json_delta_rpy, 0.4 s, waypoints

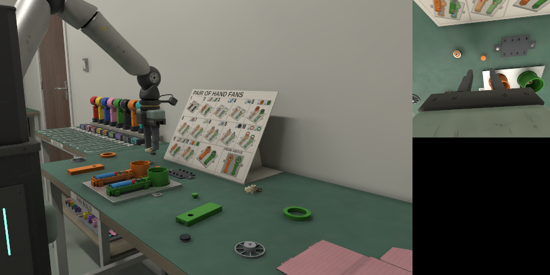R 98 -476 87, -1 0 -100, -100 1 1, 38. Base. Camera -834 81 304, 75 -64 -18, -65 -76 -1

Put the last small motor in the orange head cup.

{"arm": {"position": {"x": 66.7, "y": -32.7, "z": -32.9}, "rotation": {"roll": -0.2, "pitch": -0.2, "yaw": 0.1}}, "base": {"forward": -0.2, "left": 0.0, "turn_left": 0.0}}
